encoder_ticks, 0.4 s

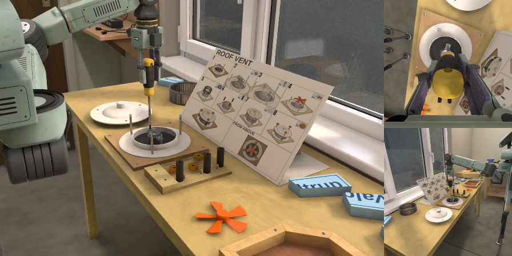R joints -86 112 76 84 69 106 -111, 628 339 224, 0 0 -100, 95 30 0, 35. Torso joints 580. Base. Camera 135 -740 568, 47 78 -40, 86 -51 1
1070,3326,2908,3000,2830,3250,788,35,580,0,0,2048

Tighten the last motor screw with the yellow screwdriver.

1075,3293,2879,3005,2861,3276,1219,26,580,0,0,2048
